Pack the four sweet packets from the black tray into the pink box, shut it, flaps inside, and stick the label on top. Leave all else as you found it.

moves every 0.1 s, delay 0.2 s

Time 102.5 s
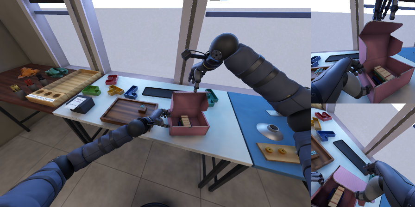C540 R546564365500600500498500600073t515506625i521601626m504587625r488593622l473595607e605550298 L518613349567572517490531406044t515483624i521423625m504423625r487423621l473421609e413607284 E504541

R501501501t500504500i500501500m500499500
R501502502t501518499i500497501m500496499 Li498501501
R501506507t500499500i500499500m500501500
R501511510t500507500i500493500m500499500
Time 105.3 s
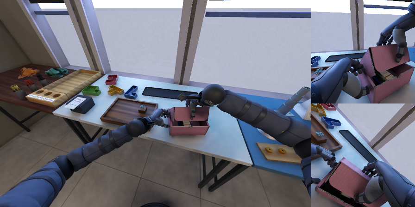C540 R546598354500600504498496600067t515505624i521587625m504588625r488585622l473584609e615568288 L518612349567572517490531406044t515483624i521423625m504423625r487423621l473421609e413607285 E504541

R501510497506500500500t500502500
R501514496511501500500t500504500
R501517495514501500500t500508500i500498500m500499500 Li499502500
R501517495513500500500t501509500
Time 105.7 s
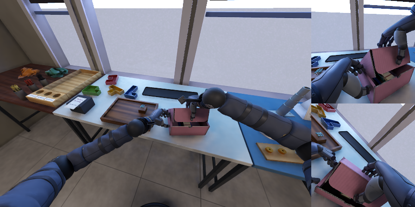C540 R546600353500599512498488599069t515503625i521587626m504587625r488585622l473585609e618571284 L518612349567572517490532406044t515483624i521423626m504423625r487423621l473421609e413607285 E504541

R501515496510500500500r500499500
R501511499505500500500 Li499503500
Rt500504500
Rt500502500i500499500
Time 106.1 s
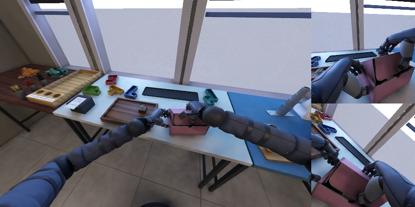C540 R546604351500596529498471596067t515505624i521587625m504588625r488585622l473585609e620575279 L518612350567572517490531406044t515483624i521423626m504423625r487423621l473421609e413607285 E504541

Rt500501500m501500500
Ri501500500
Rt500502500
hold
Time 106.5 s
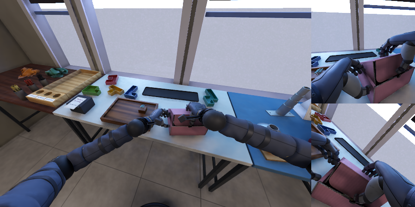C540 R546604351500595531498469595069t515503624i521587625m504588625r488585622l473585609e621575279 L518612350567572517490532406044t515483624i521423626m504423625r487423621l473421609e413607285 E504541

Rt500502500r499500500
Ri500501500
Rm500501501
Li499503499
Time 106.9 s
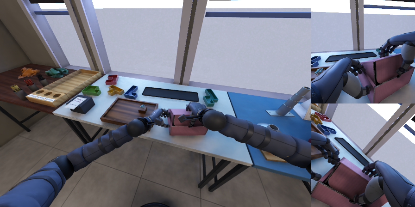C540 R546605351500595531498469595071t515502624i521587625m504588625r487585622l473585609e621575279 L518612350567572517490532406044t515483624i521423626m504423625r487423621l473421609e413607285 E504541

Rr501500500
R501504500497500500500
R502504496495500500500
R502506496490500500500t501505501i500499501m500499500
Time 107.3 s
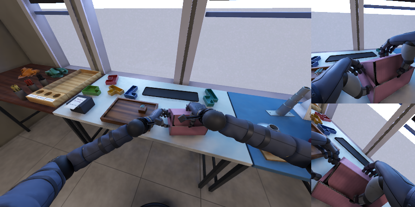C540 R546605351500595531498469595072t515501624i521588625m504589625r488586622l473585609e621575279 L518612350567572517490531406044t515483624i521423625m504423625r487423621l473421609e413607285 E504541

R501508497484500500500t500508501i500496501m500497500r500499500
R501508498481500500500t500501500i500499500m500498500r499503500l500505500
R501509499481501500500i500499500m500497500e493491513 Li498503500
R501509499484500500500 Li498503501
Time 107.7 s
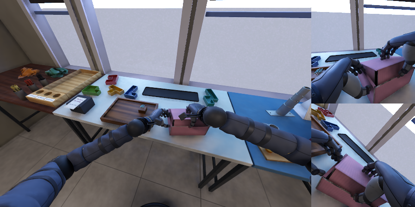C540 R547607348500599515498485599067t515507625i521588626m504591625r488586622l473585609e619573281 L518612349567572517490531406044t515483624i521424625m504423625r487423621l473421609e413607285 E504541

R500507499488500500500m499495500r500501500l500501500
R500505500493500500500m499496500
hold
Rm500496500
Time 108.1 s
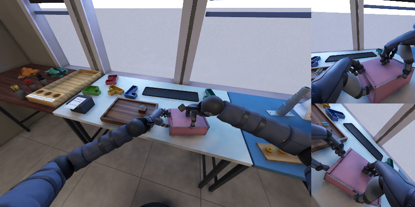C540 R547609347500600496498504600069t515505624i521589625m504590625r487589622l473590609e617571284 L518612349567572517490532406044t515483624i521424626m504423625r487423621l473421609e413607285 E504541

hold
R501505500t500503500i500497500m500496500r500498500l500498500
R501498500501500500500t500511500i500488500m500490500r500489500l500489500 L501500502i499503499
R502489499504500500500t500513500i500487500m500488500r500488500l500488500 L501492502
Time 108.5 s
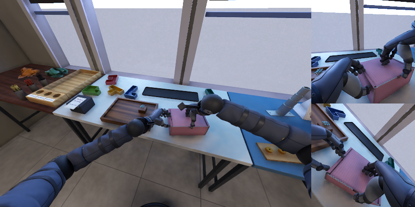C540 R547609347500600495498505600067t515505624i521590625m504586625r487589622l473590609e617571285 L518612350567572517490532406044t515483624i521424626m504423625r487423621l473421609e413607285 E504541

R511479503506500500500t500512500i500488500m500489500r500488500l500489500 L493482502
R523475507507500500500t500508500i500495500m500495500r500495500l500495500 L482474500i501499500
R534482511t500502500i500495500m500497500r500495500l500496500 L463478500503499502500i501497500e468480496
R540491515500500500500t500502500i500496500 L447487503506497503500e454478483
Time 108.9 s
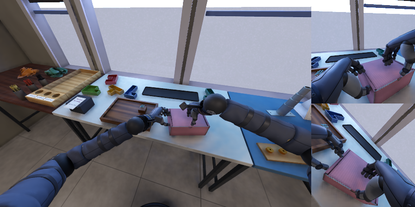C540 R549604346500600500498500600043t515517624i521577625m504574625r487577622l473578609e619570282 L517608349567573516490530405043t514483624i520427625m504423625r487423621l473421609e412605286 E504541

R542497518498500500500t500504499 L437494505509497504500
R542498518498500500500t500501500i500499500 L433498505510497505500
R535499514498500500500t500505499i500497500m500499500 L433500505510496505500
R525498510t500499500i501500500m500500501 L433500505510496505500
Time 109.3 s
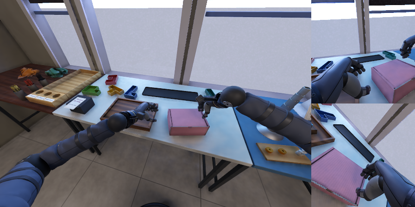C540 R567599354500600502498498600034t515523624i521571625m504571625r487572622l473574609e627565273 L492602351562574526492539408044t514483624i521424625m504423625r487423621l473421609e389594275 E504541

R514499505i500501500 L433501505510496505500
Rt500498501i500501500 L433500506510496505500
L433501506510496505500e475468464
Rm500500499 L433500505510497505500e481473465
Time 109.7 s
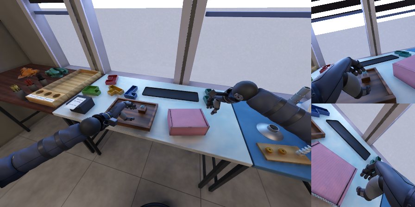C540 R577599358500600500498500600034t515523624i521571625m504571626r487572622l473574609e628564272 L462602353554573541494552415044t514483624i521424625m504423625r487423621l473421609e373582257 E504541

L437501505510497505500e488485467
R500500500 L443501505509496505500e495499470
L443501505509496505500
L437501505509496505500
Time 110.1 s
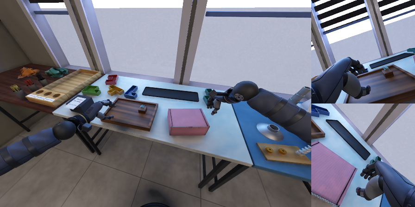C540 R577599358500600500498500600034t515522625i521571625m504571625r487572622l473574609e628564272 L434602356546570554493564423044t514483624i521424625m504423625r487423621l473421609e367574243 E504541

L433501505510496505500
L432501506511496505500
L432501506510496505500
L433501506510496505500e510521498
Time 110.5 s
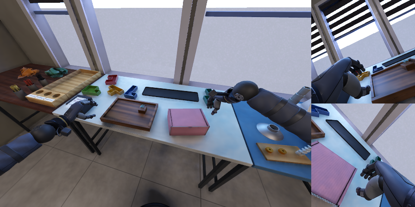C540 R577599358500600500498500600034t515522625i521571625m504571625r487572622l473574609e628564272 L410602358539566565492572431044t514483624i521424625m504423625r487423621l473421609e369579235 E504541

L433500506510496505500e511522505
L434501506510496505500e510519512
L440507507510496505500e509516521
L453520510508496504500e512517528
